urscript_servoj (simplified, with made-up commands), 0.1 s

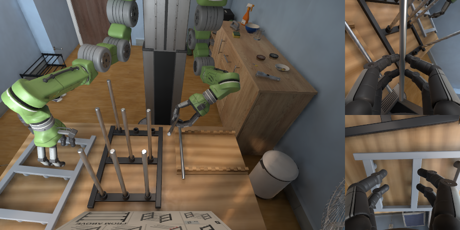R joints 15 39 51 14 48 -132 38, 640 -351 96, 0 0 -100, 100 -9 0, 61, tips 18 -39 147, 18 39 147, -18 39 147, -18 -39 147. L joints 8 -33 85 63 94 -123 116, 488 57 121, 21 -75 -63, -51 -63 59, 6, tips 18 10 146, 18 -12 146, -18 -12 146, -18 10 146. Torso joints 654. Base. Camera 1008 -4 666, -71 6 -70, 2 100 6
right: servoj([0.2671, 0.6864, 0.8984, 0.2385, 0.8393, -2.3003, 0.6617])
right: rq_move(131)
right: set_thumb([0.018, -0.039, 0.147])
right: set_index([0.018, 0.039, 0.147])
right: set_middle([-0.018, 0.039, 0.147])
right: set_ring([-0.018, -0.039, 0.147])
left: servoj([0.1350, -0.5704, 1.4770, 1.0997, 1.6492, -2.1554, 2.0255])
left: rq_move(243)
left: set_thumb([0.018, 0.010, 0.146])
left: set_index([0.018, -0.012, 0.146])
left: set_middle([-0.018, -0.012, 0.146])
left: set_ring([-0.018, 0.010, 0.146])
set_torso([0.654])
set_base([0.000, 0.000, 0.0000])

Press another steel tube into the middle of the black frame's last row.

right: servoj([0.2670, 0.6850, 0.8995, 0.2395, 0.8389, -2.2999, 0.6615])
right: rq_move(130)
left: servoj([0.0880, -0.6202, 1.4007, 1.2228, 1.6954, -2.0120, 1.7963])
left: rq_move(255)
left: set_thumb([0.018, -0.014, 0.132])
left: set_index([0.018, 0.024, 0.124])
left: set_middle([-0.018, 0.024, 0.124])
left: set_ring([-0.018, -0.024, 0.123])
set_base([0.000, 0.000, -0.0002])
